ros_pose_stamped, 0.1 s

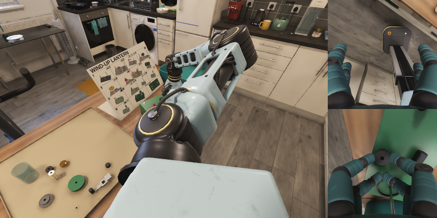R 87 -695 96, 1 0 -100, 87 -49 1, 20, tips 18 -18 130, 19 18 131, -19 6 127, -19 -7 127. L 328 226 345, 0 0 -100, 0 -100 0, 112, tips 19 66 131, 19 -66 131, -19 -66 131, -19 66 131. Base. Head -83 44. Camera 61 -83 624, 9 -71 -69, -99 -12 0
right_pose: {position: {x: 0.0869, y: -0.6947, z: 0.0958}, orientation: {x: 0.862, y: 0.507, z: 0.002, w: 0.002}}
right_gripper: {position: 0.0201}
right_thumb: {thumb_x: 0.0184, thumb_y: -0.0183, thumb_z: 0.1304}
right_index: {index_x: 0.0186, index_y: 0.0180, index_z: 0.1312}
right_middle: {middle_x: -0.0186, middle_y: 0.0063, middle_z: 0.1275}
right_ring: {ring_x: -0.0186, ring_y: -0.0066, ring_z: 0.1273}
left_pose: {position: {x: 0.3281, y: 0.2265, z: 0.3446}, orientation: {x: -1.000, y: 0.000, z: 0.000, w: 0.000}}
left_gripper: {position: 0.1117}
left_thumb: {thumb_x: 0.0186, thumb_y: 0.0661, thumb_z: 0.1310}
left_index: {index_x: 0.0186, index_y: -0.0661, index_z: 0.1310}
left_middle: {middle_x: -0.0186, middle_y: -0.0661, middle_z: 0.1310}
left_ring: {ring_x: -0.0186, ring_y: 0.0661, ring_z: 0.1310}
base: {forward: 0.0000, left: 0.0000, turn_left: 0.000}
head: {pan: -1.450, tilt: 0.767}

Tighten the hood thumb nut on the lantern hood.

right_pose: {position: {x: 0.0943, y: -0.6927, z: 0.0950}, orientation: {x: 0.747, y: 0.665, z: 0.003, w: 0.001}}
right_gripper: {position: 0.0281}
right_thumb: {thumb_x: 0.0183, thumb_y: -0.0233, thumb_z: 0.1304}
right_index: {index_x: 0.0186, index_y: 0.0230, index_z: 0.1312}
right_middle: {middle_x: -0.0186, middle_y: 0.0113, middle_z: 0.1275}
right_ring: {ring_x: -0.0186, ring_y: -0.0116, ring_z: 0.1273}
left_pose: {position: {x: 0.3282, y: 0.2264, z: 0.3445}, orientation: {x: -1.000, y: 0.000, z: 0.000, w: 0.000}}
head: {pan: -1.448, tilt: 0.766}
